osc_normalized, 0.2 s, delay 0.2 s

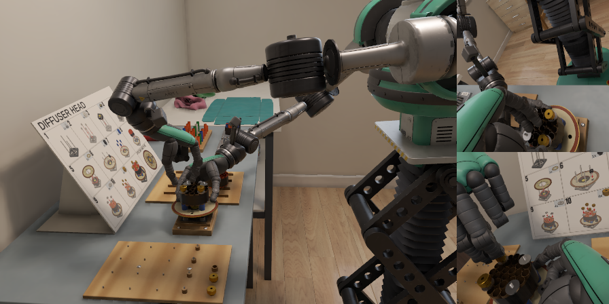R 528 96 878, 1 86 -51, 100 -1 1, 44, tips 18 7 125, 16 88 126, 6 44 72, -10 41 64, -21 39 58. L 548 137 948, 0 1 -100, 76 65 1, 24, tips 15 -27 124, 24 -66 125, 6 -67 125, -10 -40 66, -22 -39 60. Base. Camera 372 929 1296, 9 -94 -34, -100 -8 -2

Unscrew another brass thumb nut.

[0.000, 0.000, 0.000, 0.000, 0.000, 0.000, 0.09, 0.000, 0.000, 0.000, 0.000, 0.000, 0.000, 0.000, 0.000, 0.000, 0.000, 0.000, 0.000, 0.000, 0.000, 0.000, 0.002, -0.006, -0.044, 0.000, 0.000, 0.000, 0.48, 0.000, 0.000, 0.000, 0.000, 0.000, 0.000, 0.000, 0.000, 0.000, 0.000, 0.000, 0.000, 0.000, 0.000, 0.000, 0.000, 0.000, 0.000]
